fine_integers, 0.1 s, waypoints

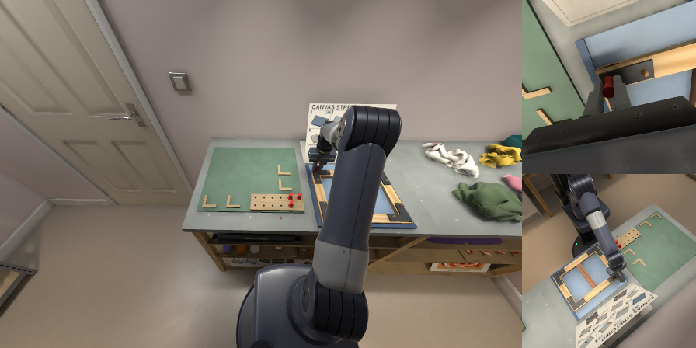R 595 -102 57, 2 0 -100, 1 -100 0, 17. Base. Camera 17 155 682, 65 1 -76, 2 -100 0
59464,-10206,5728,-31376,-96,-242,1690,0,0,0

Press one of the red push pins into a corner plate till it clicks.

59381,-10195,5950,-31387,3,-113,0,12,9,4
